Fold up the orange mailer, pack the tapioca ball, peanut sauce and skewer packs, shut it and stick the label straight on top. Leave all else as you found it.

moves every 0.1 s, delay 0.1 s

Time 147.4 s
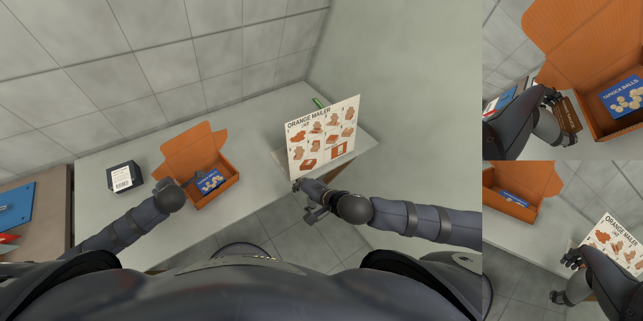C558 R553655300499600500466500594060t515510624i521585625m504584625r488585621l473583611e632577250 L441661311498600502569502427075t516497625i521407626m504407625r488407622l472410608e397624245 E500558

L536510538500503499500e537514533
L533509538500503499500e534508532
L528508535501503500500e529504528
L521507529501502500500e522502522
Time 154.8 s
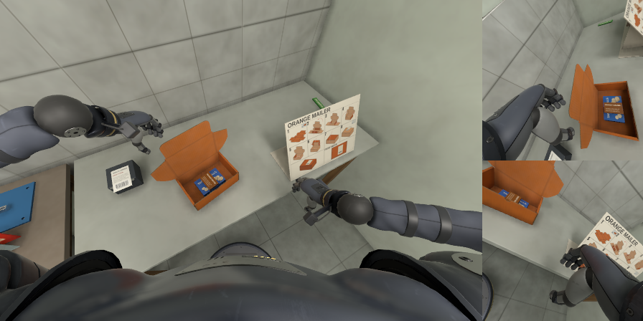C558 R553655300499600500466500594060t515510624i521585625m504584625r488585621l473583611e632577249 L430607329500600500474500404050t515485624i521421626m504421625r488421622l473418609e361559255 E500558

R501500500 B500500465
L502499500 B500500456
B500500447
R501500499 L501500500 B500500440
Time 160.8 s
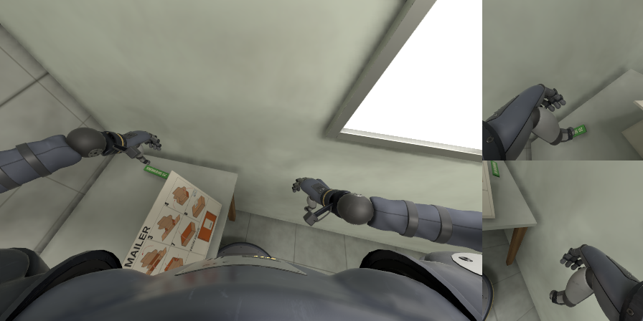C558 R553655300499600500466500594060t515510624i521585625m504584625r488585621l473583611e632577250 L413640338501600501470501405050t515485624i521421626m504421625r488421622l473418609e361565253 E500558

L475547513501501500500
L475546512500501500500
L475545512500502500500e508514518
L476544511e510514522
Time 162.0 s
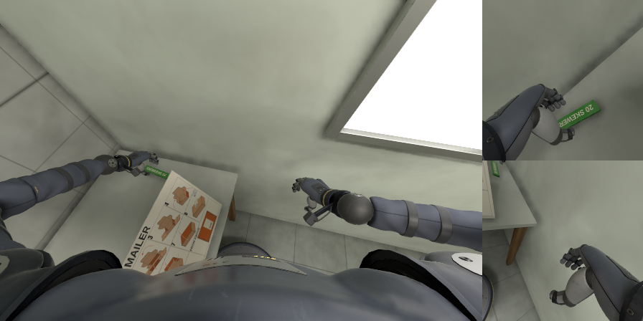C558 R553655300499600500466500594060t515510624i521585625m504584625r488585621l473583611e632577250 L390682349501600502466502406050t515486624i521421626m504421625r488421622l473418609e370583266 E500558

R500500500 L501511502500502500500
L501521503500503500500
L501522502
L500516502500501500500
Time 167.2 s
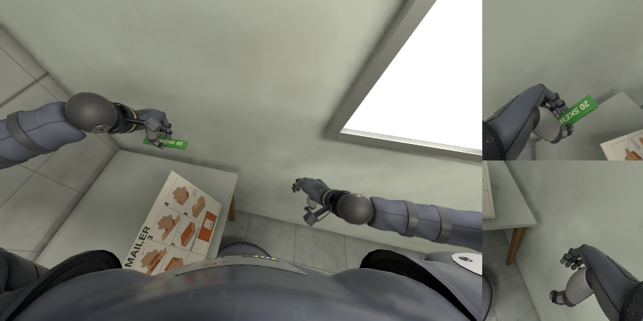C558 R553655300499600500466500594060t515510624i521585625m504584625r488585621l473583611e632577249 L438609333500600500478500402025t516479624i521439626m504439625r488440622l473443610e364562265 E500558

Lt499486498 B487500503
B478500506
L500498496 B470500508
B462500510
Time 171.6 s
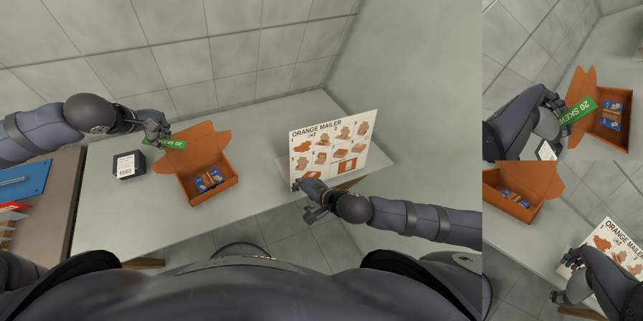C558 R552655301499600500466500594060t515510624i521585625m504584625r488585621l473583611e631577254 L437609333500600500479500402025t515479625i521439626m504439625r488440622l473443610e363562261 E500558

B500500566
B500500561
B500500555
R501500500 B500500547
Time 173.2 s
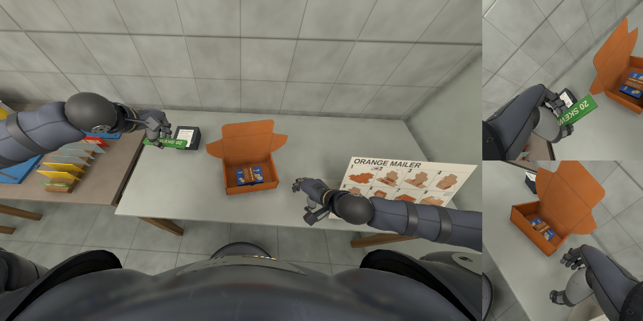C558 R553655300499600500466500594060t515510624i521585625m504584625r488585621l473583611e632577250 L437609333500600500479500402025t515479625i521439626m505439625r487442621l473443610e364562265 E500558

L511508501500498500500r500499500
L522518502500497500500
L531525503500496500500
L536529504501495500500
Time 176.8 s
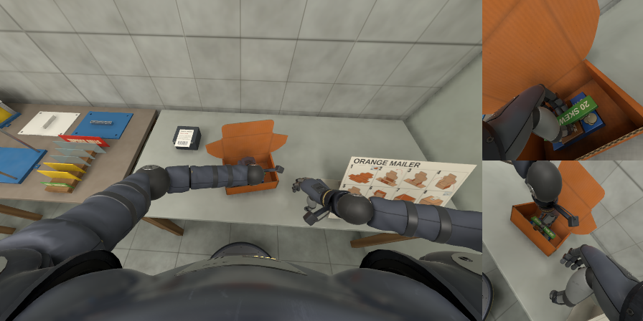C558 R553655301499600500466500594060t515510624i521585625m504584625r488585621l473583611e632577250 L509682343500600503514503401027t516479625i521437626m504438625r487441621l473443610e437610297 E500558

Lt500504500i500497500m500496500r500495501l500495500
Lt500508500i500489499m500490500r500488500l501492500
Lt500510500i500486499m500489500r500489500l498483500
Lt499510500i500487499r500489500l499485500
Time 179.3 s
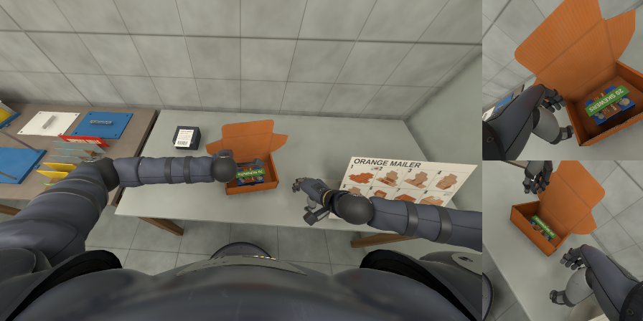C558 R553655300499600500466500594060t515510624i521585625m504584625r488585621l473583611e632577250 L486654332500600503515503401042t514482624i521425626m504425625r487424622l473422609e409600297 E500558

Li500498500
Lt500507501i501492501m500495501r500506498l500501500
Lt501516502i502480502m500485502r501522487l502515497
Lt501524500i502477500m501478501r502533467l505531484
Lt501520498i502480497m502476499r503529453l506537462
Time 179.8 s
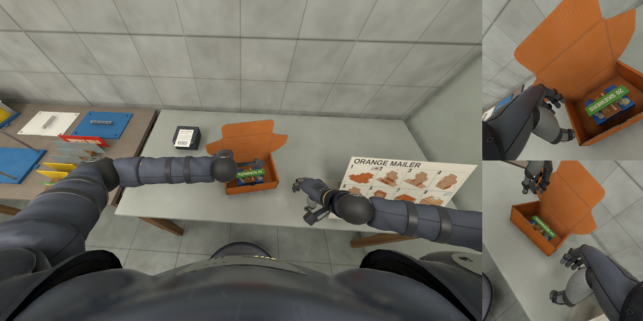C558 R553655300499600500466500594060t515510624i521585625m504584625r488585621l473583611e632577250 L486654332500600503515502401074t515497626i523405627m504411627r488447607l476439605e409600297 E500558

Lt500515497i501489497m502483498r501513460l503523456
Lm501490499r501502478l501508471
Ll500499487
Lr500500498
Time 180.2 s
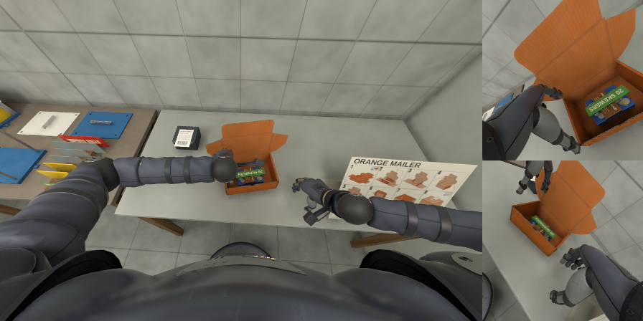C558 R553655300499600500466500594060t515510624i521585625m504584625r488585621l473583611e632577250 L486654332500600503515503401096t515512623i524394624m506394625r490460568l478462563e409600297 E500558

Lr500500498l500499497
Rt500497501i501504501m500502501r500498500 Lr500500499
Rt500490501i501507501m500508501r500481495l501492500
Rt501487501i502516500m501515501r501462477l504469491 Ll501500500
Rt501486499i502514499m502518500r502461458l506456467
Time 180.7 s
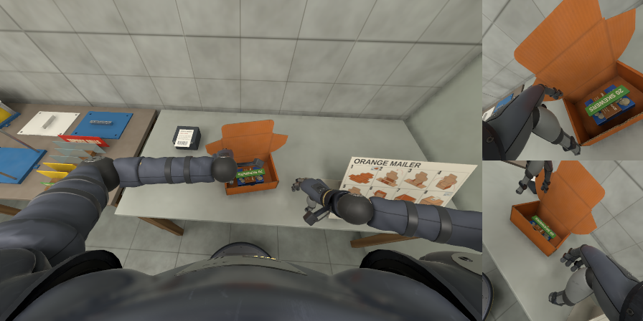C558 R553655300499600500466500594077t515501626i522594627m504592626r488564615l475571612e632577250 L486654332500600503515503401096t515512623i524394624m506393625r490460566l478461560e409600297 E500558

Rt500487497m502514499r502475456l503468452
Ri501506499l501490461
Rl499500480
Rr500500494l501500494
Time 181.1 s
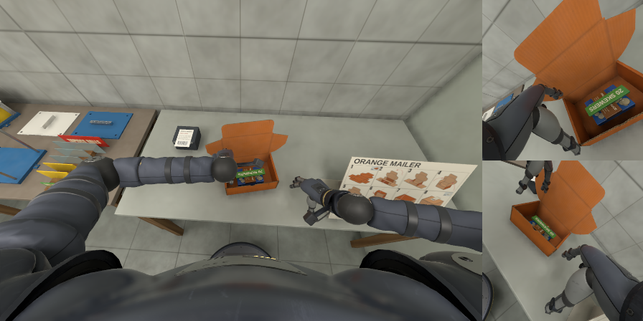C558 R553655300499600500466500594096t515488623i524605625m506606625r490540571l478539563e632577250 L486654332500600503515503401096t515512623i524394624m506393625r490460566l479461560e409600297 E500558

Rr500501495l501500496
hold
hold
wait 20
R502497508500501502500t500515502i500491501m500492500 L494497498500499498500t500492501i500508501m500509500
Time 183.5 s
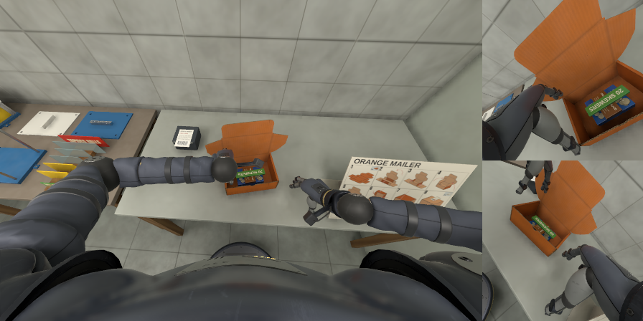C558 R553655300499600500466500594096t515488623i524605625m506606625r490540566l479539559e632577250 L486654332500600503515502401096t515512623i524394624m506393625r490460566l479461560e409600297 E500558

R504495517499503504500t500518502i500488501m500488500 L487494497501498496500t500489501i500511501m500512500
R505493524499504506500t500516501i500488500m500488500 L483492496502497495500t500488501i500513501m500511500
R506492528499505507500t500512500i500491499m500488500 L480491495501496494500t500488500i500511500m500512500
R507491531499506507500t500513500i500490500m500488500 L477489495501496493500t500488500i500511500m500512500
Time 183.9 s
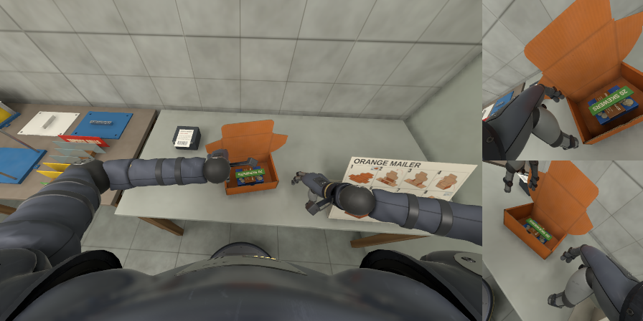C558 R554653308492600499470499596073t515505624i524592626m506594625r490540566l479539559e632575251 L481651330506600504518503402079t515500624i524407626m506405625r490460566l479461560e400599292 E500558

R507490534499506508500t500516500i500488500m500488500 L475488496502496492500t500487500i500510500m500512500e468488483
R507490535499506509500t500513500i500488500m500488500 L474489498503496491500t500487500i500511500m500512500
R508491535499506509500t500510500i500488500m500488500 L474490500502496491500t500489500i500511500m500512500
R508492534499506508500t500507500i500488500m500488500 L474490503502496491500t500490500i500512500m500512500
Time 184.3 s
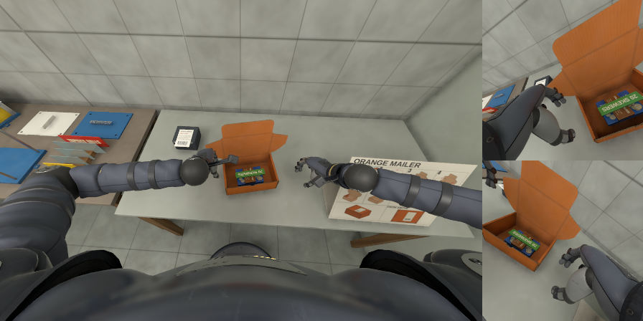C558 R557649323480598498480498598042t515521624i523578625m506579625r490540566l479539559e632574254 L470646329518598508525504403049t515485624i523421626m506421626r490460566l479461560e386594284 E500558

R507492534500507508500t500502500i500495500m500490500 L476491506502496491500t500491500i500511500m500511500
R506492535500507509500t500503500i500494500m500495500 L478493510502497491500t500492500i500506500m500506500
R506493535499506509500i500498500m500499500 L480495513502497491500t500497500i500504500m500504500
R504495535499506509500t501508498i500495499m500498499r500500498l500500499 L483498518503497491500t500501500
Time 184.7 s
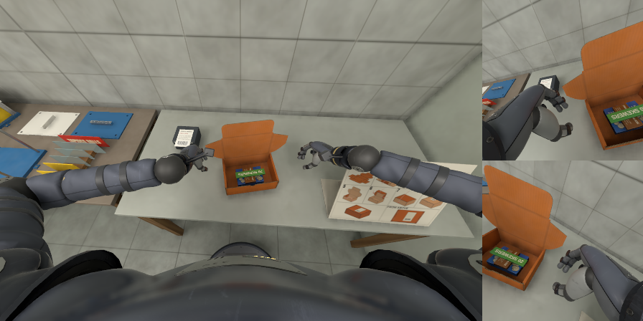C558 R559645339467594500490497599027t515526625i524568626m506568625r490540566l479539559e630576259 L460642333531594512530503405027t515474625i523432626m506433626r490460566l479461560e376588274 E500558

R502497535499506509500t500503499i500498499r500500499l500501500e493503518 L486500521503498490500t500497499i500504499m500503499r500500499l500500499
R499498535499506509500t500499500i500499500m500499500l500500501 L490502524502498490500t500498500i500500499m500500499r500500499e494493495
R495500535499506509500r500500501l500500501 L493505525502498491500i500499500m500499500r499500500e499497500
R491503532499505509500 L497506524502499492500r500500501
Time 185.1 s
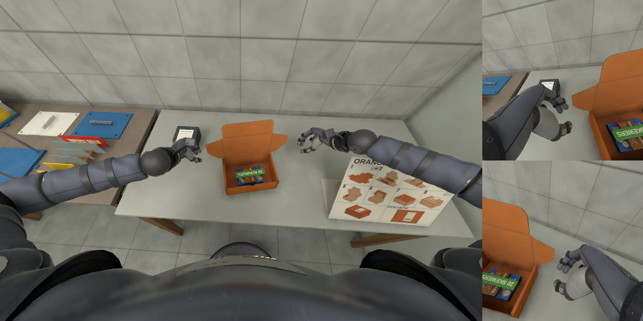C558 R559644354454589501499498600022t515529624i524566625m506566625r490540565l479539560e626578268 L455643343544588517534501406023t515473624i523435625m506435625r490460566l479461559e374585272 E500558

R490503528499504508500 L499506522502499493500l500500501
R490503523499504506500 L500505518502499494500
R491503518500503505500 L500504514502500495500
R495502509 L500503508501500497500
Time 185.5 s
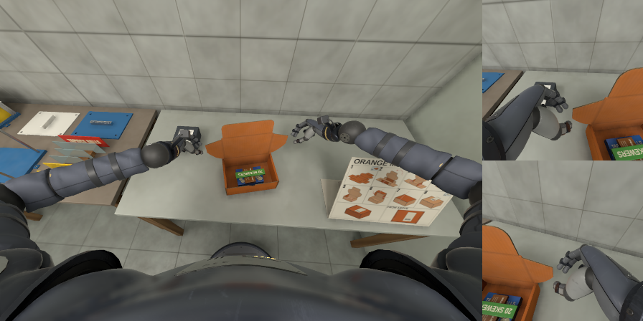C558 R554645366444583503505500600024t515527624i524566625m506567625r490540566l478539560e620583275 L455645352553583520535500406024t515473624i524433626m506433625r490460567l479461560e375587272 E500558

R499500502
hold
hold
R494509501t500501500 L505508502t500499500i500501500m500501500
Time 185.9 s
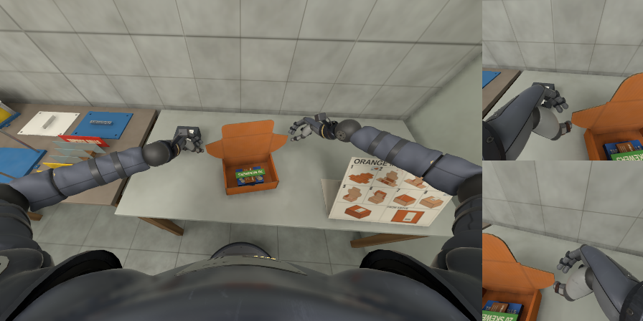C558 R554645368443582504506500600024t515527624i524566625m506567625r490540566l478539560e620583276 L455645353554582520535500406024t515473624i524433626m506433625r490460567l479461560e375588273 E500558

R488517502t500505499i500498499m500498499r500500499l500500499 L511516504
R486520502t500501500i501500500m501500500r500499500l501500500 L513520505i500501500
R487519502t500504500i500498500m500498500r500500499l501500499 L512520506
R487518502t501506498i499497499m500497499r500500497l501500497 L512518505500499500500e513512508
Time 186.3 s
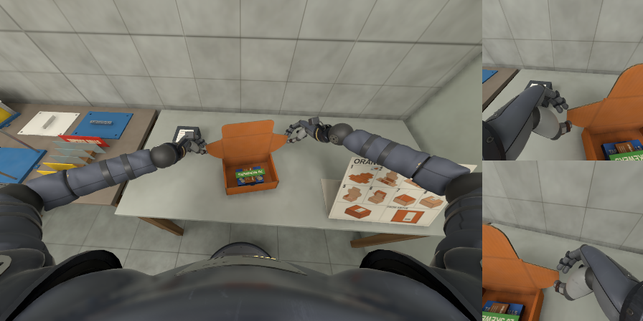C558 R549652368443582503506500600021t515530624i524565625m507566625r490540566l479539559e616588278 L460652355554582520535500406023t515472624i524434626m506434625r490460567l479461560e380594275 E500558

R488516501t500498500i499500500m500499500r500501500l500499500 L511515503
R494510501500500500500r500500501l500500501 L506509502
R498503500i501502501 L502504500
Rt500498501
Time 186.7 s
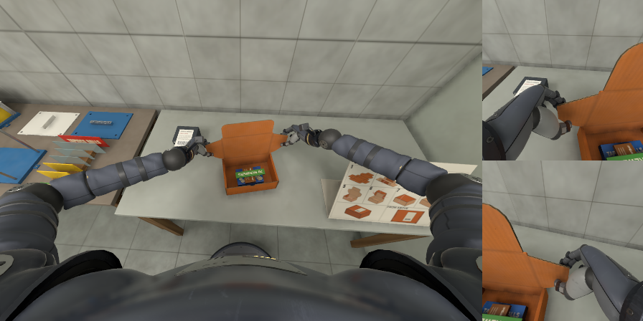C558 R545658369443582503506500600020t515529624i523565625m507565625r490540566l479539559e613591280 L463658356554582520536500407022t515472624i524434626m506434625r490460567l479461560e384597277 E500558

Rt500503500i500497500m500497500 Lt500496500i500505500m500504500
Rt500505500i500495500m500496500 L500499500t500495500i500506500m500505500
Rt500505500i500495500m500496500 Lt500495500i500506500m500505500
Rt500504500i500495500m500496500 Lt500495500i500505500m500505500
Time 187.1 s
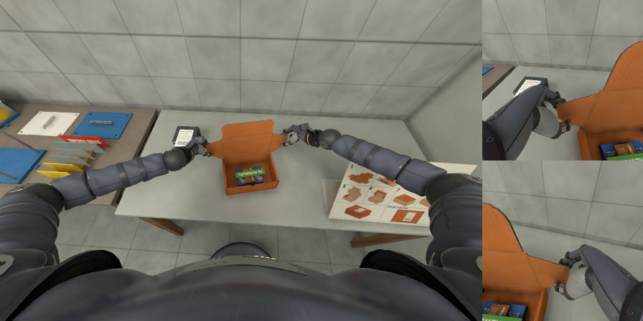C558 R545657369443582503506500600015t515532624i524562625m507562625r490540566l479539560e613591280 L463658356554582520536500407015t515468625i524439626m506438625r490460567l479461560e384597277 E500558

Rt500503500m500496500 Lt500497499i500502499m500502499r500500499l500500499
Ri500499500m499499500 Lt500492497i499505498m500504498r500500498l500500498
Rt501507498i499497499m499498499r500500498l500500499 Lt500498499i500502499m500501499r500500499l501500500
Rt501514496i499493498m499494498r500500497l500500497 Lt500493498i500504499m500504499r500500498l501500499
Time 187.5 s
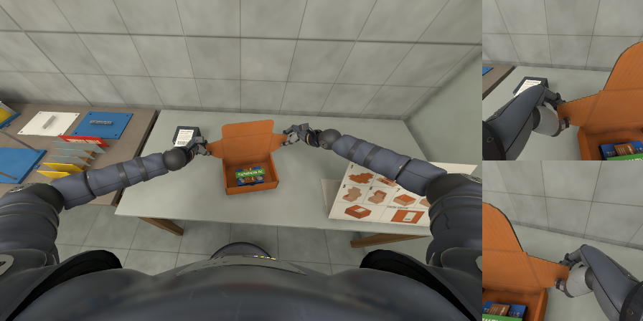C558 R545657369443582503506500600009t515535624i524558625m506558625r490540566l479539559e613591280 L463658356554582520536500407004t515462623i523444624m506442624r490460565l478461559e384597277 E500558

Rt501516494i499492497m500493497r500500497l501500497 Lt501489497i499506499m500506499r500500497l501500497
Ri499494498r500500497 Lt501487495i499506498m500507497l501500497
Rt501509497i499496499m500494498r500500497l501501498 Lt501488496i499505498r500500497
Rt501510496m499493497l501500498 Li499506498m499507497r500500497l500500498
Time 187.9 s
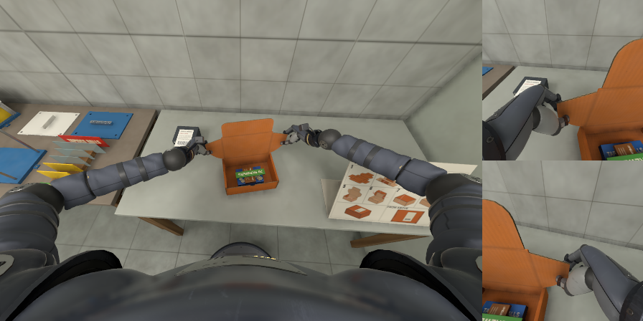C558 R545658369443582503506500600000t515541622i523554624m506556624r490540562l479539556e613591280 L463658356554582520536500407000t515459623i523447624m507444624r490460563l479461556e384597277 E500558

Rt501511496i499495498r500500497l500500498 Ll500500498
Rt501512496i499495498l500500498 Lr500500497l500500498
Rr500501497l500500498 Lt502488496r500499497l500499498
hold
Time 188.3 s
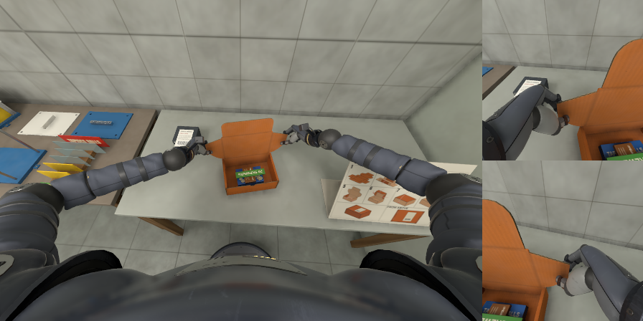C558 R545657369443582503506500600000t515540623i523553624m505556624r490540559l479540554e613591280 L463657356554582520536500407000t515460623i523447624m506445624r490460559l479461554e384597277 E500558

Rm500493497r500501498l500501498
Lt502487495m500507497r499499498l500499498
hold
R500500499500501500500t502513495r499501499l500501499 L500500499500499500500
R500501493500505500500 L502500493500494500500r500498499l500499499
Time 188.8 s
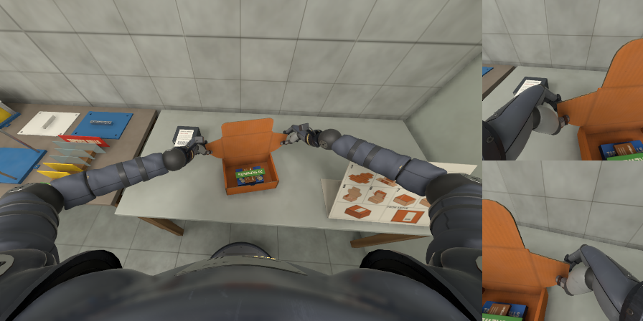C558 R545657369443582503506500600000t515541623i523553624m506556624r490541557l478541552e613592279 L463657356554582520536500407000t515459623i523447624m506445625r490459556l478459551e384597277 E500558

R500501487500511500500 L505500487500489500500
R499500483500514501500i499494498r500502499 L507500484500487499500
R496500482500514502500 L509500484501486498500
R493501483501514503500 L512500486502485497500
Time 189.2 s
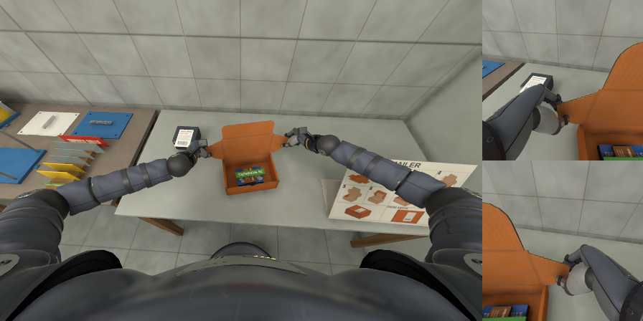C558 R545657364444582513522500598000t515541623i523553624m506556624r490543556l478541551e614600270 L465657351550581529550500414000t515459623i523447624m507444625r490457556l478458551e386603274 E500558

R490500484502515505500 L515500487503485496500e517520497
R487501484502516506500e489525477 L517500488504485495500
R485501484503516507500e485526478 L519501489505485495500
R484502485504516508500 L519502490506484494500t503489496i498509497
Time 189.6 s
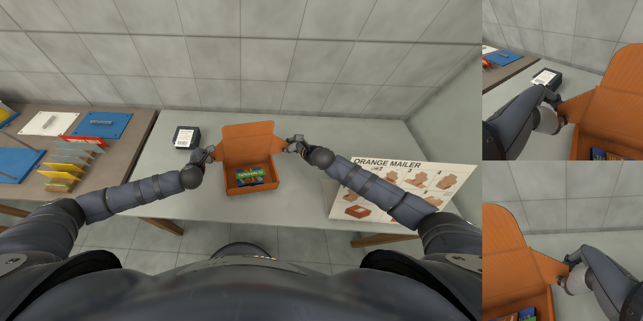C558 R543657358444578528544499590000t515541623i523555625m506554624r490543556l478541551e610610259 L469657346546577544569501428000t515459623i524445625m506446624r490457556l478458551e394612272 E500558

R484503486505515509500i499490496m500496498 L519503492506484493500
R483505487505514508500 L519505493507485494500t501488496i498511496m499503499
R483506488505514508500i498490496m500498499 L519506494508486495500
R483508488507512508500 L519508494509488495500
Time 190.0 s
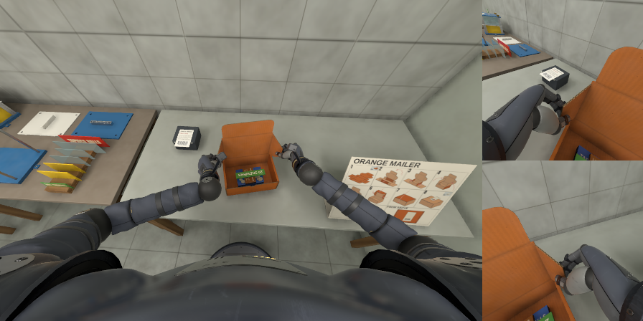C558 R538658353444568547564500577000t518540623i524556625m506552623r490543556l478541551e599622248 L476658343539568562584500446000t517460624i523444626m506448623r490457556l478458551e407622268 E500558

R484510488508511508500 L518510493510490494500t499486494i498510496m500501499
R487512489508509509500t498513495m500498500e471518472 L514513492510492494500e526518481
R490515489508506509500 L511515492510494495500e524518475
R493517490508504508500 L509517492509496496500t497486495e520515474
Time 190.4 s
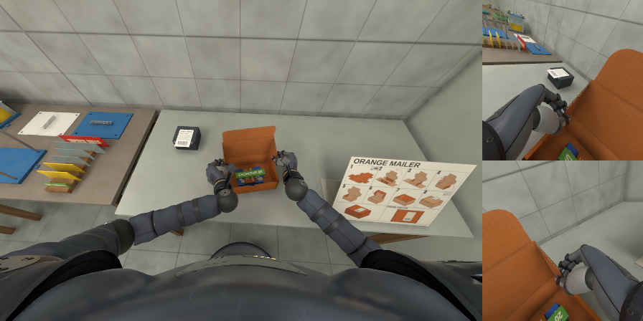C558 R534661349447555564577499564002t518540623i523558626m506554623r490543556l478541551e586630236 L480661340532554578592501461001t518460624i523442626m506446624r490457556l478458551e418630260 E500558

R494518491507503507500 L507518492508497496500e517511476
R495520493506501506500 L505519494507499496500e513509478
R497521495504498505500e479505483 L503520495506501497500e512508475
R499520497503497504500e476505484 L501519497504502497500e517509462
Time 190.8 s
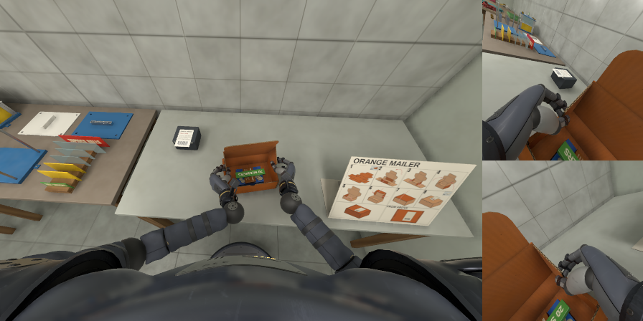C558 R534667345446542573580498560002t516540623i523558625m506556625r490543556l478541551e577633227 L481667337529542586594501467002t515461624i524442626m506445624r490457556l478458551e424634250 E500558

R501518498502498504500e476504487 L498517498503502498500e526509450
R499513498t499512495i498488496m500494497e485502493 L498512498e520505464
R499508500 L500508499t502487495i498513495m500505498e508501486
R499506501
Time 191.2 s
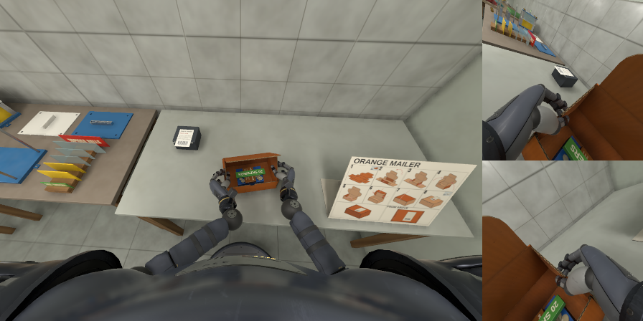C558 R535671344444537574580499560002t516540623i523557625m506556625r490543556l478541551e569634223 L481671336531536588594501467002t514460624i524443626m506444624r490457556l478458551e432636236 E500558

hold
Rt499510497i499492497m500496499
R498504501t500503499i499497499m500499499
R498502500t500499500i500501500m500501500
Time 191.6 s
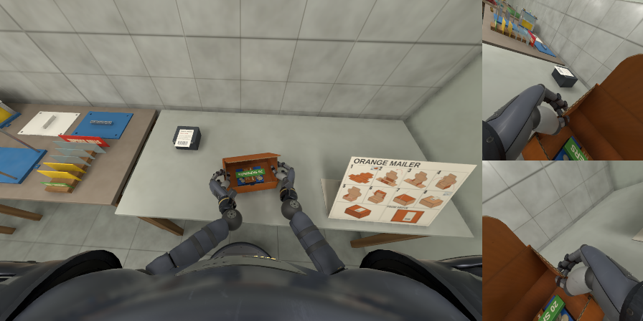C558 R535671344444537574580500560002t516539623i524556625m507555625r490543556l478541551e570634222 L480671336531536588594501467001t515461623i525443625m506445624r490457556l478458551e432636236 E500558

R499500500t500498500i499502500m500502500
R500499498t500497500i500503500m500504500
R502499492500499500500t500496500i500504500m500505500
R504499485t499491500i500508499m500508500r500498504l500499504e498497482
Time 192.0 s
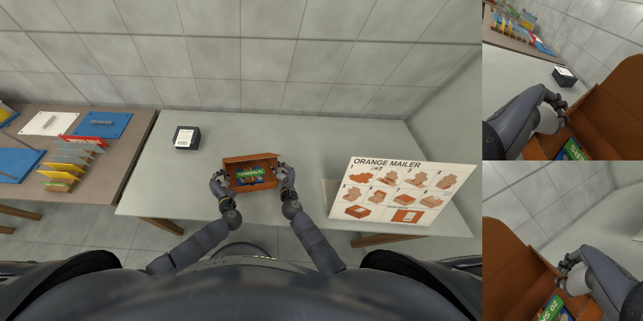C558 R535671343443538573579500561008t516536623i524560626m507558625r490543556l478541551e571634220 L480671335531536588594501467001t515461623i525444625m506445624r490457556l478458551e432636235 E500558

R507500482t499493501i500506500l500499503e493496477
R510499482i500503500r500498507l501498506
R517499487t500490500i500509500m500510500l501500503e503494483 Lt502486495i497513495m500503499
R525498492t500483500i500516500m500517501l500500503e503495486
